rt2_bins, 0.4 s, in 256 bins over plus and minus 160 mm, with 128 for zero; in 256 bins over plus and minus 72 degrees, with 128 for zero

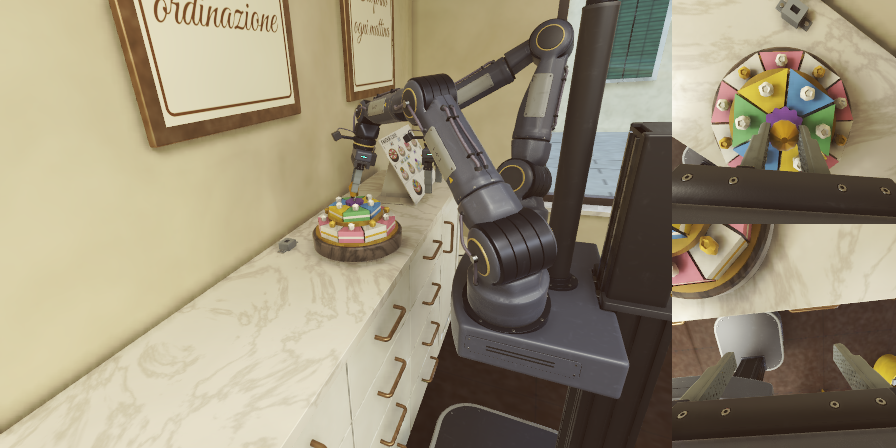R 311 -284 173, 0 0 -100, -2 -100 0, 110. L 523 -144 192, 24 14 -96, 50 -86 0, 30. Base. Camera 43 817 516, 46 -80 -38, -88 -47 -8

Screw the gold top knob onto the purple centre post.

0 128 128 128 128 128 128 0 128 128 119 128 128 128 255 128 128 128
